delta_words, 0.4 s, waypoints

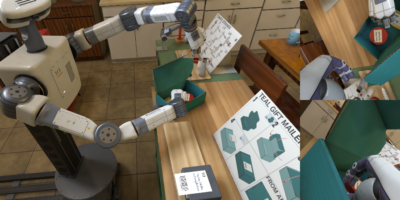R 116 719 790, 13 89 44, 5 -45 89, 15, tips 15 32 124, 24 63 125, 6 63 125, -10 40 66, -22 39 60. L 187 451 905, 4 64 77, -55 -63 55, 40, tips 14 -19 124, 23 -74 125, 6 -74 125, -10 -40 66, -22 -39 59. Base. Camera 763, -2 66 75, 100 4 0

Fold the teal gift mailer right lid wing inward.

R down 11 near 1 tipleft 1 open 19t501481503i500499501m500499500r500500499l500500500 L right 14 down 8 away 36 tipnear 12 ccw 13 tipright 1 open 1t500500500i500499500m500500500r500500500l500500500 B500500500
